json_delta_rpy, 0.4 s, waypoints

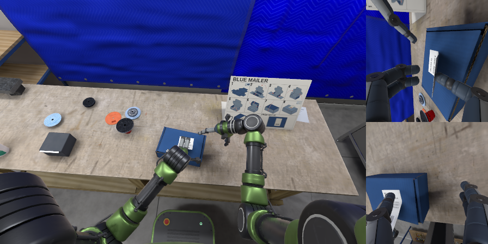R 509 -134 1019, 11 30 -95, -15 -94 -31, 126, tips 0 -75 146, 12 74 147, -12 74 147. L 452 8 1042, 81 -15 -56, -56 10 -83, 26, tips 0 22 130, 12 -21 131, -12 -21 130. Base. Head 3 57. Camera 102 3 1792, 54 3 -84, 5 -100 0

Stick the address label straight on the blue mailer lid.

{"right": {"position": {"x": 0.0, "y": -11.7, "z": 4.4}, "rotation": {"roll": -0.1, "pitch": 0.1, "yaw": 0.0}, "thumb": {"thumb_x": 0.0, "thumb_y": 0.4, "thumb_z": 0.0}, "index": {"index_x": 0.0, "index_y": -0.6, "index_z": -0.7}, "middle": {"middle_x": 0.0, "middle_y": -0.6, "middle_z": -0.4}}, "left": {"position": {"x": -1.7, "y": 0.2, "z": 3.5}, "thumb": {"thumb_x": 0.0, "thumb_y": 0.4, "thumb_z": -0.5}, "index": {"index_x": 0.0, "index_y": -0.3, "index_z": 0.1}, "middle": {"middle_x": 0.0, "middle_y": -0.1, "middle_z": -0.1}}, "base": {"forward": 0.0, "left": -0.1, "turn_left": 0.0}}
